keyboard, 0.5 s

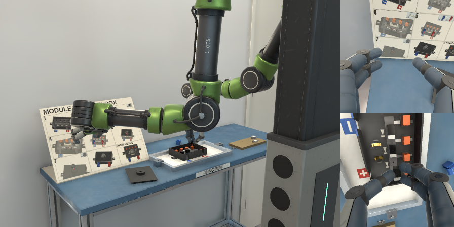R 111 506 1533, -14 98 14, -61 -20 77, 6, tips 0 -12 144, 12 12 146, -12 11 146. L -297 374 1171, -47 58 67, 82 0 57, 50, tips 0 34 146, 12 -33 146, -12 -33 147. Base. Camera 1434, 0 24 97, 100 0 0

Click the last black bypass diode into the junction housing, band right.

R> d1 f1 w1 x6
